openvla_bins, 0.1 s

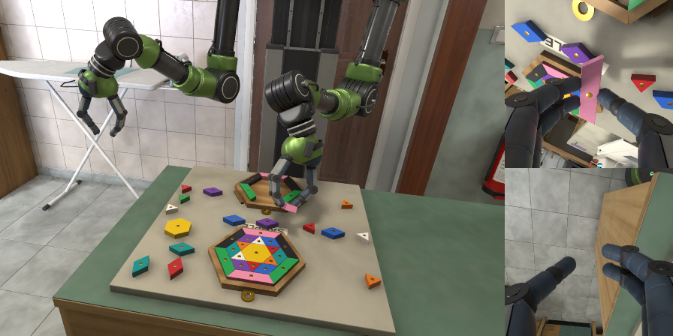R -381 -101 883, -5 89 45, 100 1 9, 27, tips 0 -23 145, 12 22 147, -12 22 147. L 75 72 735, -29 96 -3, 93 29 22, 15, tips 0 17 145, 12 -16 147, -12 -15 147. Base. Camera 1307, 5 -89 -45

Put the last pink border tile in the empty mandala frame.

128 128 128 128 128 128 55 128 128 128 128 128 128 128 128 128 125 126 134 126 166 127 1 128 128 128 128 128 128 128 128 128 128 128 128
